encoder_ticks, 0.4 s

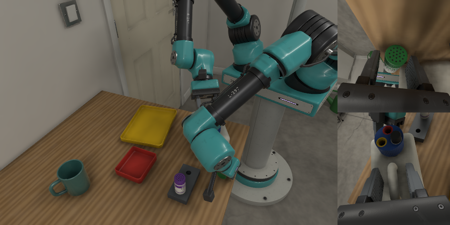R joints -8 39 112 115 18 -157, 597 -12 130, 53 59 -60, 74 -67 0, 42. L joints -10 66 64 -10 83 24, 689 132 27, -50 -4 -87, 8 -100 0, 48. Camera 1104 337 606, -54 -57 -62, -70 71 -6
1962,2490,3323,3354,2249,257,42,1938,2796,2777,1935,2992,2321,48

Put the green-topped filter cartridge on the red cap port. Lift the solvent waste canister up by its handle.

1962,2491,3322,3354,2249,257,1,1938,2796,2777,1935,2992,2321,2
